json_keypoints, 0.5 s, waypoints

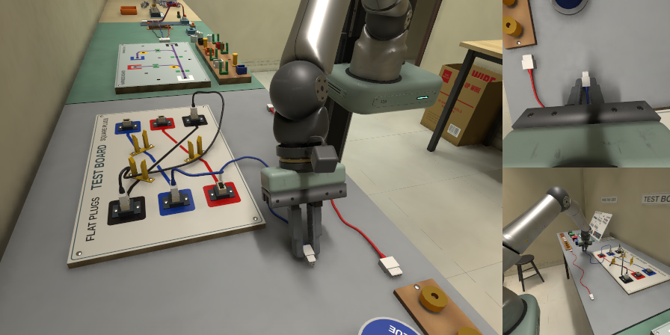R 555 -465 817, 42 -1 -91, -6 -100 -1, 15. Camera 823 -648 1172, -78 27 -57, 30 95 4
{"arm": {"points": [505.2, -463.7, 926.1, 556.5, -448.1, 817.3, 554.4, -482.6, 816.8]}}

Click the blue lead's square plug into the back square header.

{"arm": {"points": [484.0, -490.0, 960.3, 524.7, -457.3, 850.9, 508.0, -484.2, 841.7]}}
